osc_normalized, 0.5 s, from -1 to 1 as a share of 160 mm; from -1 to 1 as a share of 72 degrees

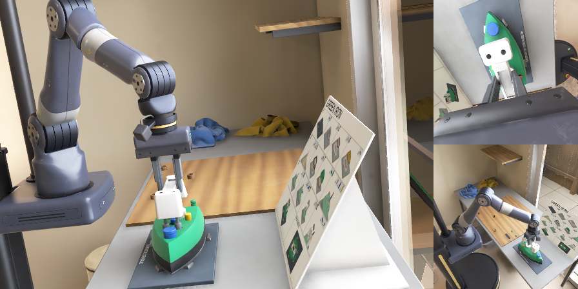R 419 -390 939, 0 0 -100, -100 0 0, 27. Base. Camera 591 -1496 1269, -6 97 -22, 99 3 -12

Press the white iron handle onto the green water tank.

[-0.005, 0.001, -0.073, 0.000, 0.000, 0.000, 0.71, 0.000, 0.000, 0.000]
